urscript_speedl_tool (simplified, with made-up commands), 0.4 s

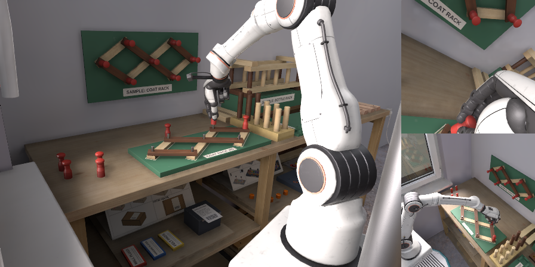R 66 345 1206, 13 99 11, -14 -9 99, 3, tips 21 53 176, 34 76 177, 8 78 178, -14 61 80, -31 59 72. Base. Camera 444, 1 34 94, 100 -3 0

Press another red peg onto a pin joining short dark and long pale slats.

speedl(in_tool([0.000, 0.001, -0.004, 0.00, 0.00, 0.00]), a=5)
rq_move(255)
set_thumb([0.001, 0.004, -0.001])
set_index([0.000, -0.002, 0.000])
set_middle([0.000, -0.002, 0.000])
set_ring([0.000, 0.000, 0.000])
set_little([0.000, 0.000, 0.000])
set_base([0.000, 0.000, 0.000])
